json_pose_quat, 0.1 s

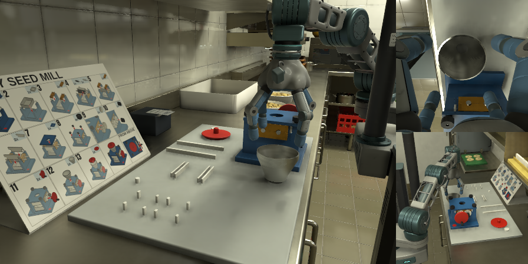R -313 387 992, 0 0 -100, 71 71 0, 116, tips 0 -68 158, 67 0 157, 0 67 157, -67 0 158. Base. Camera -1016 297 1199, 88 37 -30, 39 -92 1
{"arm": {"position": [-0.313, 0.387, 0.992], "rotation": [0.002, 0.382, 0.924, 0.000], "gripper": 0.116, "thumb": [0.000, -0.068, 0.158], "index": [0.067, 0.000, 0.157], "middle": [0.000, 0.067, 0.157], "ring": [-0.067, 0.000, 0.158]}, "base": [0.000, 0.000, 0.000]}

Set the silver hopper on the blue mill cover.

{"arm": {"position": [-0.314, 0.386, 0.955], "rotation": [0.000, 0.382, 0.924, -0.001], "middle": [0.000, 0.068, 0.157]}}
